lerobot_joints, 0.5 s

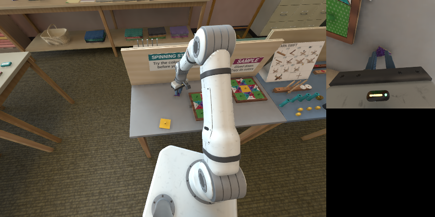R joints -22 47 97 0 35 -26, 585 210 30, 0 0 -100, -74 67 0, 22. Torso joints 539. Base. Camera -9 168 736, 52 14 -84, 25 -97 0
{"j1.pos": -21.7, "j2.pos": 47.2, "j3.pos": 97.3, "j4.pos": 0.2, "j5.pos": 35.4, "j6.pos": -26.4, "grip.pos": 20, "t1.pos": 539.1, "forward.pos": 0.0, "left.pos": 0.0, "turn_left.pos": 0.0}

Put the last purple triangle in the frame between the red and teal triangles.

{"j1.pos": -21.7, "j2.pos": 48.1, "j3.pos": 97.2, "j4.pos": 0.2, "j5.pos": 34.5, "j6.pos": -26.4, "grip.pos": 0, "t1.pos": 539.1, "forward.pos": 0.0, "left.pos": 0.0, "turn_left.pos": 0.0}
